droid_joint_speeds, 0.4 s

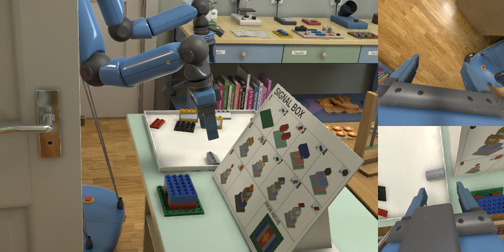R joints 27 17 100 10 -105 -38, 531 -401 122, 25 6 -97, 25 -97 0, 68. L joints 17 13 99 2 -104 120, 522 342 81, 14 0 -99, -68 -73 -10, 94. Torso joints 657. Base. Camera 470 -1627 673, 0 91 -41, 100 3 7

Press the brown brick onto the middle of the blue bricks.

[-0.57, -0.14, 0.08, 0.02, 0.48, 0.53, 0.46, 0.00, 0.00, 0.00, 0.00, 0.00, 0.00, 0.00, 0.000, 0.000, 0.000, 0.000]
